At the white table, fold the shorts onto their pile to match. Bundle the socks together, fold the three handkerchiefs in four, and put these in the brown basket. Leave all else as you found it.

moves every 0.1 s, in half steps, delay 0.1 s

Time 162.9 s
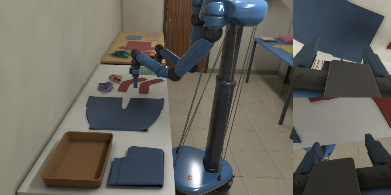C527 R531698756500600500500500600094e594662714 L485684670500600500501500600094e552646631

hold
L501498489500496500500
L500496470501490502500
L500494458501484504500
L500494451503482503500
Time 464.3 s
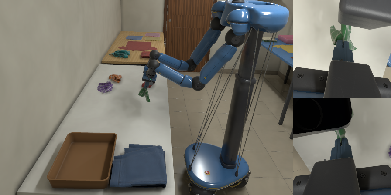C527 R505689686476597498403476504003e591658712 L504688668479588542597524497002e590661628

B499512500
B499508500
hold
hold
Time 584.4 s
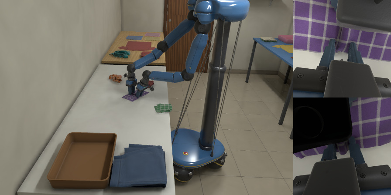C527 R473733732500600500437500423030e538636759 L489732720471593524564500577030e582667683

hold
hold
hold
hold
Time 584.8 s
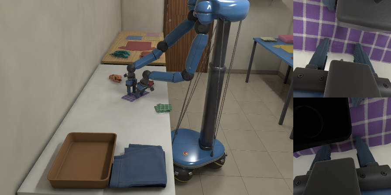C527 R473733732500600500437500423054e538636759 L489732720471593524564500577054e582667683

R503494501 L503494501
R503486503500500500494 L503486503500500500493
R504482505 L504482505
R504480505 L504480505500500500494
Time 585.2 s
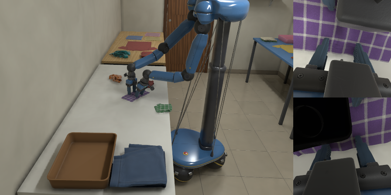C527 R474732732500600500437500423054e540639760 L489731720471593524564500577054e582667683

R503488503
L500496500
hold
hold
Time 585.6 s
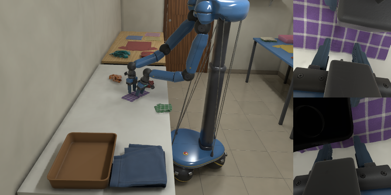C527 R474730733500600500437500423048e543642762 L490729720471593524564500577048e583667683

hold
hold
hold
hold
R500504500 L500504500
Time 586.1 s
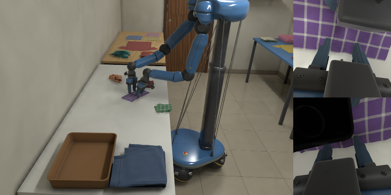C527 R474730733500600500437500423048e543642762 L489729720471593524564500577048e583667683

R500510500 L500510500
R500512500 L501514502
R503514501500500500497 L501514502500500500497
R503514501500500500497 L502512499
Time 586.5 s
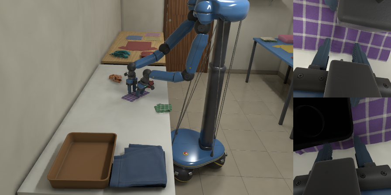C527 R474731733500600500437500423048e542641761 L489731721471593524564500577048e582667683

R500510500500500500497 L502510499
R500504500
R500502500500500500496
R500502500500500500490 L500502500500500500490
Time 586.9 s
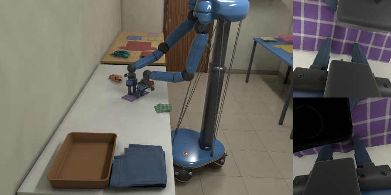C527 R474734733500600500437500423045e540639760 L490733720471593524564500577045e582667683

R500502500500500500490 L500502500500500500490
R503502501500500500495 L500502500500500500495
hold
hold
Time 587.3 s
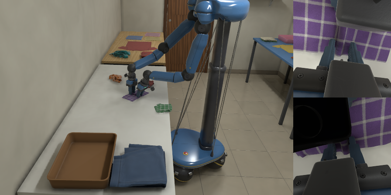C527 R474734733500600500437500423030e540639761 L490733721471593524564500577031e582667683

R500502500
R500500500500500500490 L500502500500500500490
R500500500500500500490 L500502500500500500490
R500502500500500500495 L500502500500500500495
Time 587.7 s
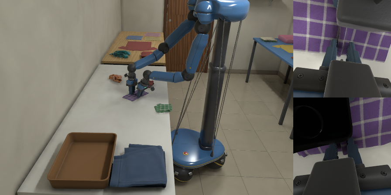C527 R474734733500600500437500423020e540639761 L490733721471593524564500577021e582667683

hold
hold
hold
hold
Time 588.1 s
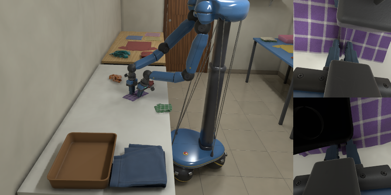C527 R474734733500600500437500423020e540639761 L490732721471593524564500577016e582667683

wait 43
R500502500500500500492 L500502500500500500492
R500502500500500500492 L500502500500500500492
R500500500500500500492 L500502500500500500492
hold
R500502500 L500502500500500500495
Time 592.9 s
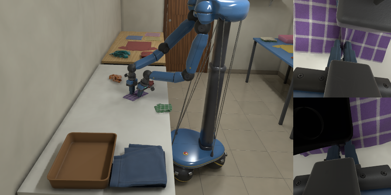C527 R474734733500600500437500423015e541639760 L490732721471593524564500577006e583667683

R500502500499500498495
R500500500499500498495
R500502500500500500495
R500502500
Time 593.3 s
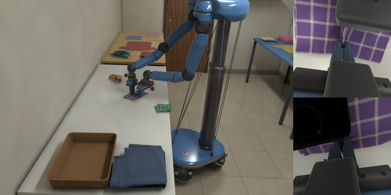C527 R474734733500600500436500423010e540638760 L490732721470593524564500577005e583667683

hold
hold
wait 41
R501496502500500500510
R503492501
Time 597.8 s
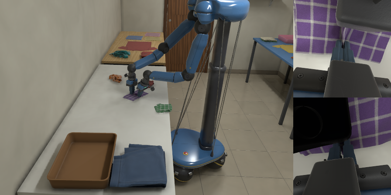C527 R474734733500600500437500423010e540639760 L490732721470593524564500577005e583667683

R503494503
R504496505500500500508
R504498507
R504500507
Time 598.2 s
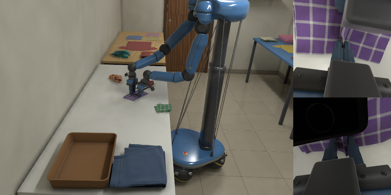C527 R475732734500600500436500423027e543642762 L490732721471593524564500577005e583667683

R503502503
R501504502
R500506500
R500506500
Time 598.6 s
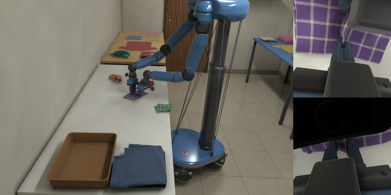C527 R476733735500600500436500423027e544643763 L490732721470593524564500577005e583667683

R500504500
hold
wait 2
R497498497500500500494
R496496495500500500490
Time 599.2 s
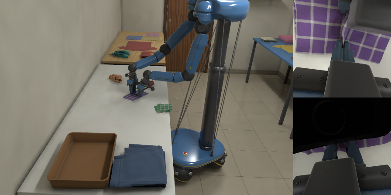C527 R476734735500600500436500423027e543643762 L490732721470593524564500577005e583667683

R496498495
R497502497500500500490
R497502497500500500491
R497502497500500500492
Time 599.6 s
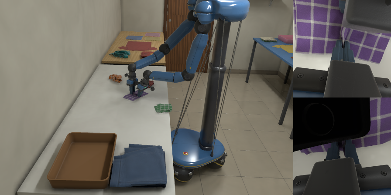C527 R475733734500600500436500423017e542641761 L490732721471593524564500577005e583667683

R496502495500500500492
R498500494500500500492
R499500498500500500495
hold
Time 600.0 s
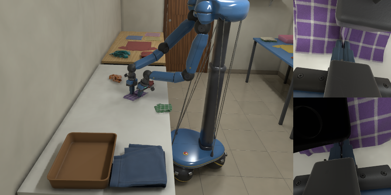C527 R474734733500600500437500423007e540639760 L490732721470593524564500577005e583667683

hold
hold
hold
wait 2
R500492500 L500494500
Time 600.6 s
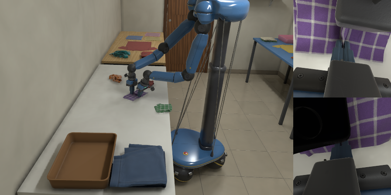C527 R474734733500600500437500423003e540639760 L490732721470593524564500577005e583667683

R500482500 L500484500
R500476500 L500474500
R502472499 L502470499
R503470501 L500470500
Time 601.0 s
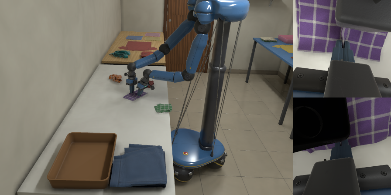C527 R474730733500600500437500423003e543642761 L490729721471593524564500577004e583667683

R500470500 L500472500
R500474500 L500474500
R500480500 L500478500
R500488500 L502488499
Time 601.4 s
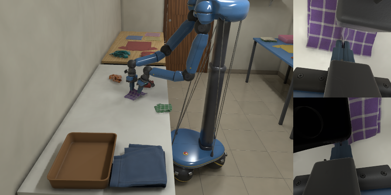C527 R474724733500600500437500423003e546645763 L490723721470593524563500577004e583667683

hold
L500500500
hold
hold
hold
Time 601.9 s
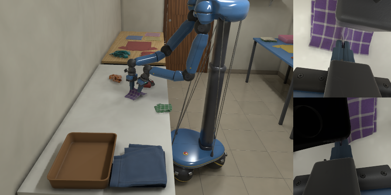C527 R474723733500600500437500423003e546645763 L490722720471593524564500577004e583667683

R503484501500504500500 L500484500500504500500
R503466501501506502500 L499466498501506502500
R503460503499506503500 L499458498501506502500
R503460501499508503500 L499460498501508502500
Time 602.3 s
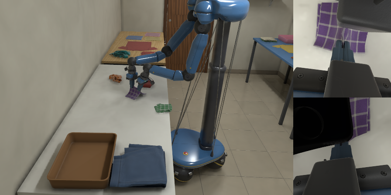C527 R474718733499600500434499425003e548647763 L489717720471592525566501575004e583667683

R503460503501508502500 L497460499499508503500
R501460504501508502500 L496458499499508503500
R499462504499512504500 L494460500499512504500
R498464507500516506500 L490464501500516506500
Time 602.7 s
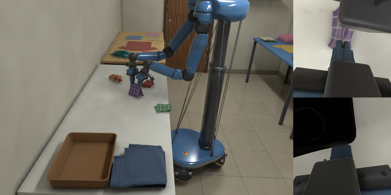C527 R475709734497600500429498429003e550649765 L489708720470592527571502571004e582667683

R498468511499520509500 L488468502499520509500
R496472514499522509500 L485472505497522510500
R497476516499524509500 L483476506497524510500
R494478515498526511500 L480478505498526511500
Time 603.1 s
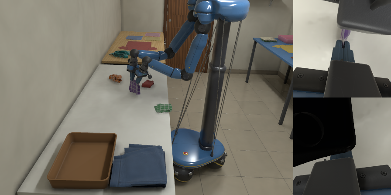C527 R474702736490600500420492441003e553652766 L486701721469590530580508559004e580667683

R494480515498526511500 L481478506498526511500
R497482516498526511500 L481482506498526511500
R497486516496526512500 L482486508496524512500
R497492516493524511500 L480490511495524510500
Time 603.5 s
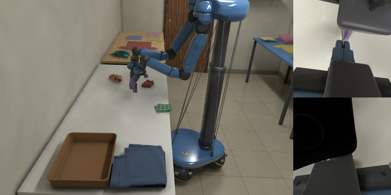C527 R473698740482598501411483459003e557654768 L481697722468588535590517541004e576666684

R498496513493524511500 L482494510493524511500
R498498513495524510500 L482498508493524511500
R498498513495522510500 L482498510495522510500
R498496513494520508500 L484496510495520510500
